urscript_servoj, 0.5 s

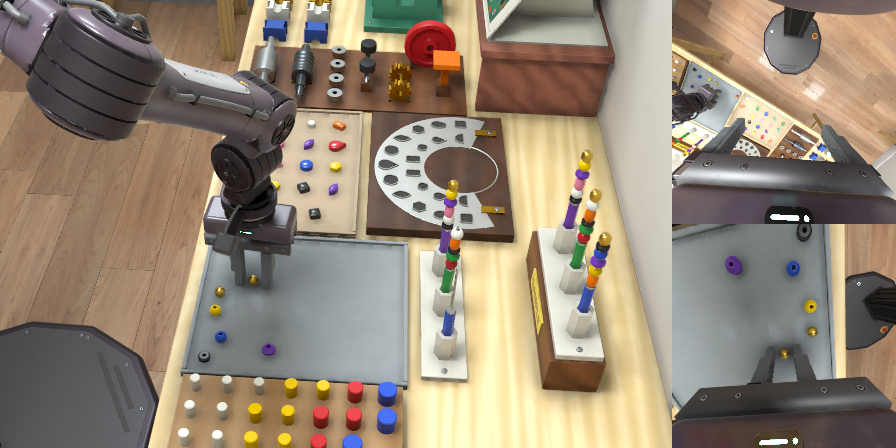R joints 83 71 -123 105 -51 -12 65, 361 -367 14, 0 0 -100, -82 57 0, 26. L joints 155 7 -109 116 -46 53 -150, 304 -52 413, 0 0 -100, 0 100 0, 110. Torso joints 856. Base. Camera 85 -1170 922, 32 65 -69, 90 -43 2
servoj([1.4481, 1.2379, -2.1540, 1.8240, -0.8978, -0.2050, 1.1314]) # right
rq_move(195) # right
servoj([2.7095, 0.1186, -1.8986, 2.0181, -0.8015, 0.9248, -2.6226]) # left
rq_move(0) # left
set_torso([0.856])
set_base([0.000, 0.000, 0.0000])

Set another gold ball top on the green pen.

servoj([1.4461, 1.2443, -2.1536, 1.8246, -0.8888, -0.2008, 1.1237]) # right
rq_move(239) # right
set_base([0.000, 0.000, -0.0002])
